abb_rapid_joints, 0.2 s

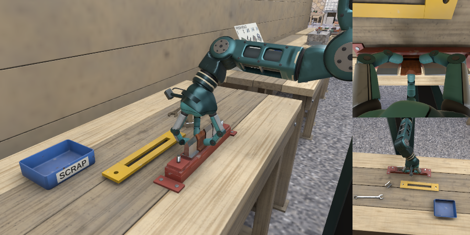R joints 28 -13 104 36 -74 112, 335 -65 46, 0 0 -100, -81 -58 0, 39, tips 0 -28 136, 24 14 136, -24 14 136. Torso joints 811. Base. Camera 301 563 389, 13 -91 -40, -99 -15 1
MoveAbsJ [28.0,-12.5,104.1,36.5,-74.4,111.7], vmax, fine, tool0;
g_MoveTo 39.1;
Set_thumb [0.0,-28.5,136.2];
Set_index [24.0,13.8,136.5];
Set_middle [-23.7,13.7,136.2];
Set_torso [811.2];
Set_base [0.0,0.0,0.0];

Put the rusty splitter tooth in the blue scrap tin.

MoveAbsJ [28.0,-12.6,104.1,36.5,-74.4,111.7], vmax, fine, tool0;
g_MoveTo 27.3;
Set_thumb [0.0,-20.5,136.2];
Set_index [17.0,9.9,136.5];
Set_middle [-16.7,9.7,136.2];
Set_base [0.1,0.0,0.0];
